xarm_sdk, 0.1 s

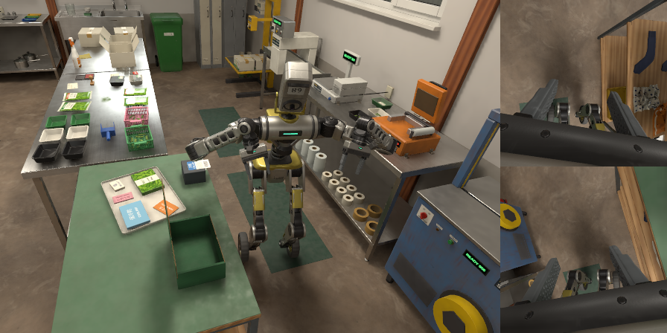R 392 -203 1086, 34 25 -91, 9 -97 -24, 72. L 392 204 1086, 34 -26 -91, -9 -97 24, 72. Base. Camera 1432 -429 1880, -80 14 -58, 14 99 5
right.set_servo_cartesian([392.4, -203.5, 1085.7, -165.3, -20.3, 0.0])
right.set_gripper_position(556)
left.set_servo_cartesian([392.2, 204.1, 1085.8, 165.1, -20.4, 0.0])
left.set_gripper_position(556)
base.move(0.0, 0.0, 0.0)

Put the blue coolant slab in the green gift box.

right.set_servo_cartesian([393.2, -203.9, 1085.2, -165.2, -20.2, 0.0])
left.set_servo_cartesian([393.0, 203.7, 1085.4, 165.1, -20.3, 0.0])
base.move(12.9, 0.0, -2.2)
